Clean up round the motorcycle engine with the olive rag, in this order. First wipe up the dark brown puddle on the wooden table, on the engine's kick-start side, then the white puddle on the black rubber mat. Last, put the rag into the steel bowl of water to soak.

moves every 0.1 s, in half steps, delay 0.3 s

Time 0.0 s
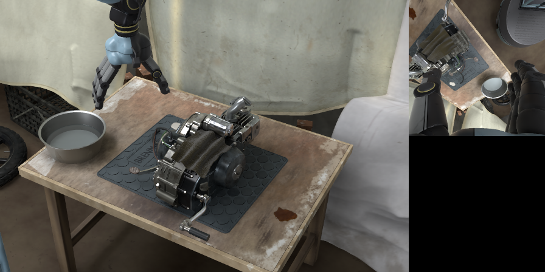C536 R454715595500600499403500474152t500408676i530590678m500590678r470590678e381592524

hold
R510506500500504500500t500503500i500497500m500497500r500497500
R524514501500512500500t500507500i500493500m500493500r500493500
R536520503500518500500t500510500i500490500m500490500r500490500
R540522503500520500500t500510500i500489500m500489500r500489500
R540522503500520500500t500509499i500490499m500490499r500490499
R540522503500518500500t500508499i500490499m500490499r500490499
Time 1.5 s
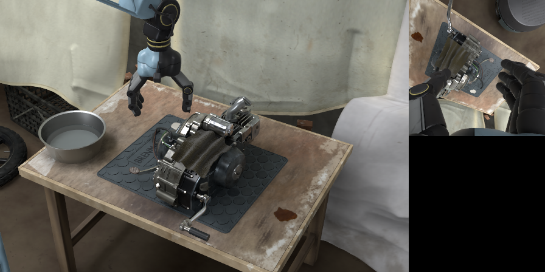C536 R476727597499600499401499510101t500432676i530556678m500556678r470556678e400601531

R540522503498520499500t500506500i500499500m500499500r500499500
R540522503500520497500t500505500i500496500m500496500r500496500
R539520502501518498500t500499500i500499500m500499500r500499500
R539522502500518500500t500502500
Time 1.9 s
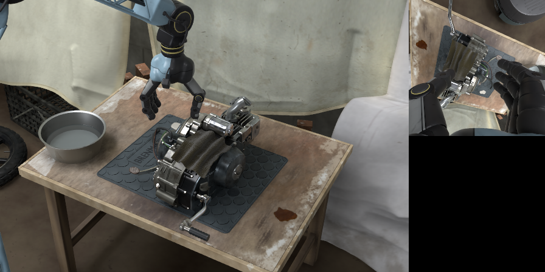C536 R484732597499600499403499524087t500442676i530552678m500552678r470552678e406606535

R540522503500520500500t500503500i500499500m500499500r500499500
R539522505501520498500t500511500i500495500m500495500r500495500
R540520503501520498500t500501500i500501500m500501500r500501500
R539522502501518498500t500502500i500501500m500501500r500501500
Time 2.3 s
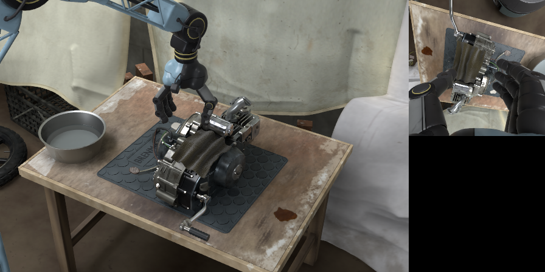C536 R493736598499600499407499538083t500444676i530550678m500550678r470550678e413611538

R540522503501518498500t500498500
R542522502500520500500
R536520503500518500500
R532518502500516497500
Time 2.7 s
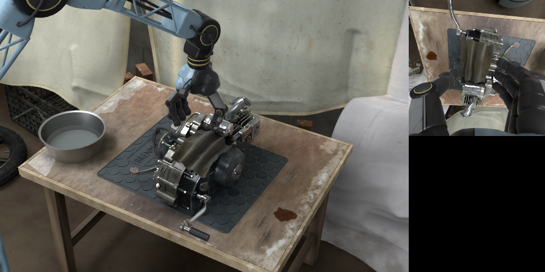C536 R500740599500600500413500549079t500448676i530550678m500550678r470550678e417615540

R520510500500510497500
hold
R502500501
hold
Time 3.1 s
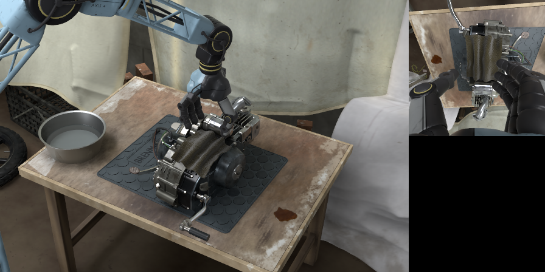C536 R508745599500600500420500560080t500447676i530550678m500550678r470550678e423621544

Rt500501500i500499500m500499500r500499500
R500504500502500501500t500504500i500496500m500496500r500496500
R501512498504500505500t500507500i500493500m500493500r500493500
R504518498507500508500t500510500i500490500m500490500r500490500
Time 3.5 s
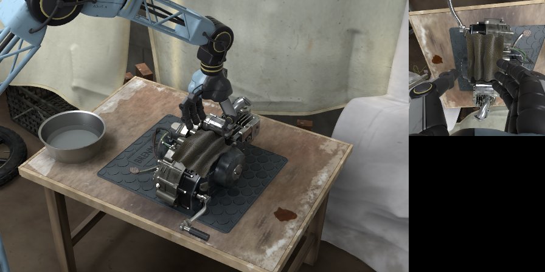C536 R508745599500600500420500560080t500447676i530550678m500550678r470550678e423621544

R505520496507500508500t500512500i500489500m500489500r500489500
R504520498505500506500t500512500i500488500m500488500r500488500
R503520500505500506500t500512500i500488500m500488500r500488500
R504522498507500508500t500512500i500488500m500488500r500488500
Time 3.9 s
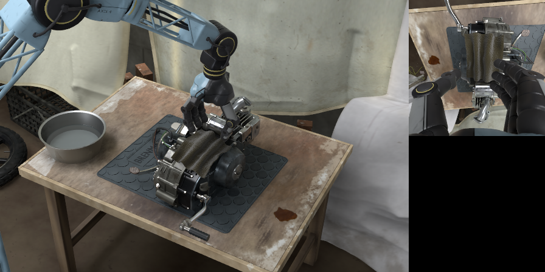C536 R509748599496600503420496560065t500454676i530543678m500543678r470543678e425622543

R505520496507500508500t500512500i500488500m500488500r500488500
R504520498507500508500t500503499i500499500m500499500r500499500
R504520498505500506500t500511497i500495499m500495499r500495499
R504520498505500506500t500502500i500498500m500498500r500498500
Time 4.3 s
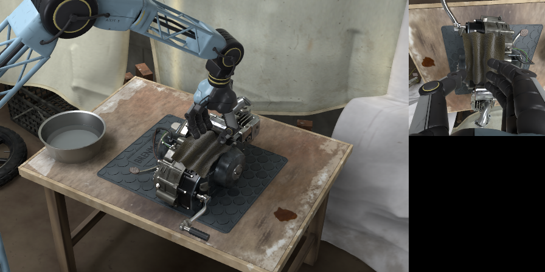C536 R509752599491599507421488560034t500469676i530527678m500527678r470527678e431627540

R503520500507500508500t500504500i500496500m500496500r500496500
R504520498507500508500t500501500i500499500m500499500r500499500
R504520498505500506500t500511496i500494498m500494498r500494498
R500520500t500501501i500499500m500499500r500499500
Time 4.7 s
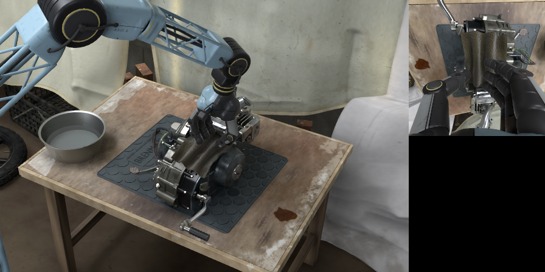C536 R510757599485598511421482559025t500475675i530523678m500523678r470523678e435631538

R500520500502500501500t500503500i500498500m500498500r500498500
R501520498t500496502i500501501m500501501r500501501
R501520498
R498520499
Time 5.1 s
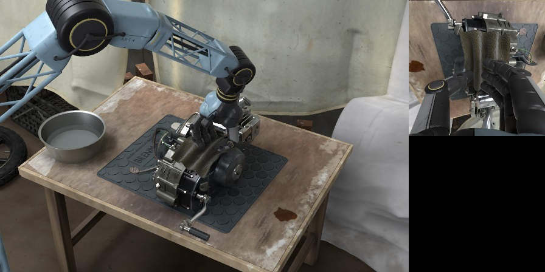C536 R510761599482598513422478559019t500479675i530521677m500521677r470521677e438635537

R500520500
R500514500
Ri500501500
hold
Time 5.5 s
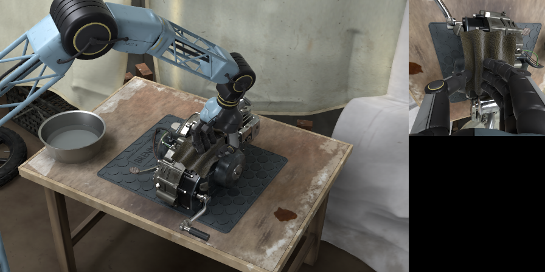C536 R511765599482597514422478559021t500477675i530521678m500521678r470521678e440637537

hold
Rt500501500i500499500m500498500r500499500
Rt500504500i500496500m500495500r500496500
hold
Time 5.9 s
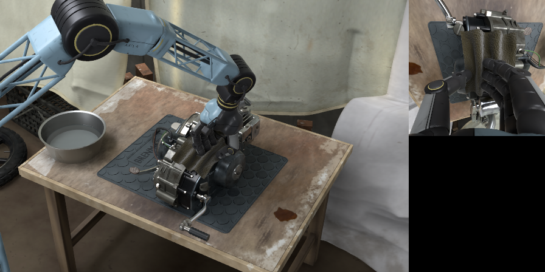C536 R511766599482597514422477558021t500476675i530520678m500521678r470521678e440637537

Rt500504500m500495500
Rt500504500i500496500m500495500r500495500
Rt500504500m500495500
Rt500504500i500496500m500495500r500495500
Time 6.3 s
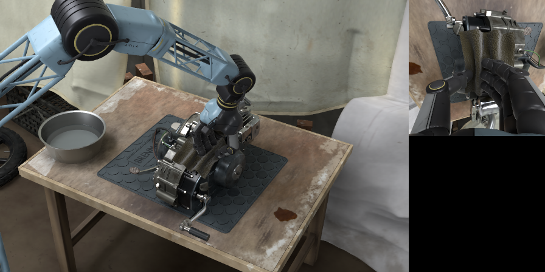C536 R511766599482597514422477558014t500479675i530517678m500517678r470520678e440637537

Rt500504501i500496501m500495500r500494500
R498506499t500504500m500495500
Rt500505500i500496500m500494499r500493499
Rt500501499i500494499m500493499r500493499
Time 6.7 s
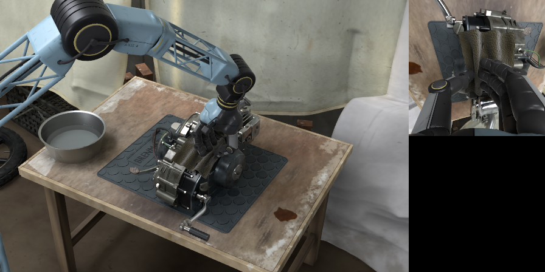C536 R511765599483597514422477558006t500483676i530514678m500512678r470519679e440637537

Rm500497499r500493499
Rt500501499i500495500r500493499
Ri500496500
Ri500496500r500493499
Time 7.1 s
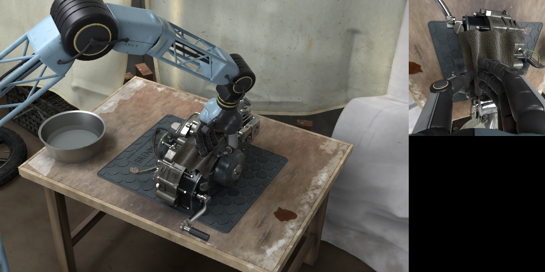C536 R511765599483597514422478558005t500483677i530509678m500511680r470515679e440637537

hold
Rr500494500
Rr500493499
hold
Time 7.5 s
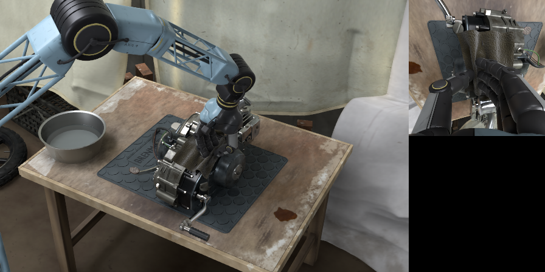C536 R511765599483597515422477558005t500482676i530504678m500511679r470512679e440636537

Rr500492499
hold
Rr500492499
Rt500506498i500498500m500495498r500495498
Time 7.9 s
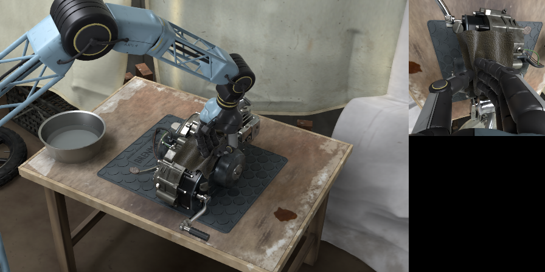C536 R511765599483597515422477558005t500482676i530503678m500511679r470511679e440636537

Rt500515494i500493497m500490496r500490495
R498510493496500502500t500523489i500489495m500485494r500487493
R498508493t500523489i500490495m500484493r500486494
hold
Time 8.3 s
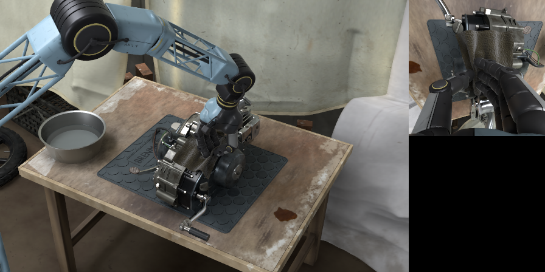C536 R511765600483597515422477558003t500485676i530501677m500511679r470508679e440636537

Rt500516492i500498499r500497499
R500502500t500511495i500502501m500485495r500502501
R500502500t500506498i500505503m500488496r500505503
hold
